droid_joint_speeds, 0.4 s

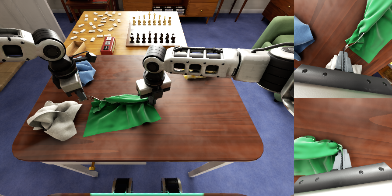R joints 73 18 -93 92 73 -82 55, 416 -21 814, 0 1 -100, 35 -94 -1, 3. L joints 98 54 -117 110 88 -69 -8, 409 241 860, -1 0 -100, -89 -45 1, 2. Torso joints 398. Base. Head 0 54. Camera 112 0 1261, 58 0 -81, 0 -100 0

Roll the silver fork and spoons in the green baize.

[0.00, -0.01, 0.00, -0.01, 0.00, 0.00, 0.01, 1.00, 0.00, 0.04, 0.01, -0.04, 0.01, -0.01, -0.14, 1.00, 0.000, 0.000, 0.000, 0.000, 0.00, 0.00]
